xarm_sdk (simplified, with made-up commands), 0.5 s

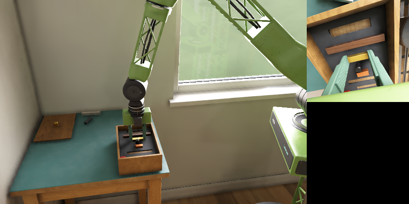R 744 92 59, 0 0 -100, -93 -36 0, 45. Base. Camera 494 939 681, 19 -87 -45, -98 -21 0
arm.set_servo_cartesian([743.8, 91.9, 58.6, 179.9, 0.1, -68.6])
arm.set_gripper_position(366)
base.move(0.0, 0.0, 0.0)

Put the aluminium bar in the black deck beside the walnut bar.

arm.set_servo_cartesian([743.9, 91.9, 68.5, 179.9, 0.1, -68.6])
arm.set_gripper_position(489)
